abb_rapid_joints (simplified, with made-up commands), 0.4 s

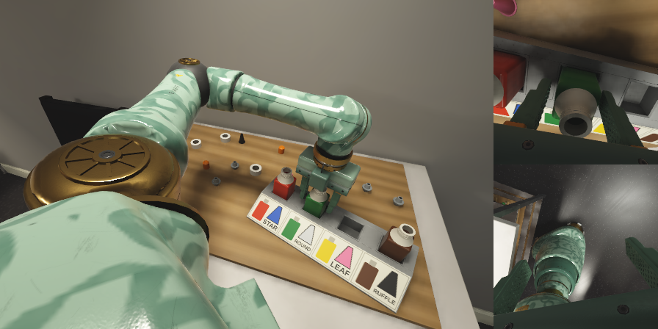R joints 143 70 -112 123 -109 123 -158, 366 -319 267, 0 1 -100, -22 -98 -1, 110. L joints 87 68 -87 120 116 -104 111, 412 311 76, 0 1 -100, 43 -90 0, 56. Torso joints 314. Base. Head 63 42. Camera 113 75 497, 33 66 -67, 89 -45 0
T_ROB_R: MoveAbsJ [142.7,70.2,-112.0,123.1,-109.1,122.9,-157.8], v10, fine, tool0;
T_ROB_R: g_MoveTo 110.0;
T_ROB_L: MoveAbsJ [87.0,67.7,-86.6,119.8,115.6,-104.5,110.8], v10, fine, tool0;
T_ROB_L: g_MoveTo 56.2;
Set_torso [314.2];
Set_base [0.0,0.0,0.0];
Set_head [63.3,41.9];

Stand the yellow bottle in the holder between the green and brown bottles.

T_ROB_R: MoveAbsJ [142.7,70.3,-112.0,123.1,-109.1,122.9,-157.9], v10, fine, tool0;
T_ROB_L: MoveAbsJ [89.9,68.0,-86.1,120.3,119.6,-107.5,112.3], v30, fine, tool0;
T_ROB_L: g_MoveTo 62.2;
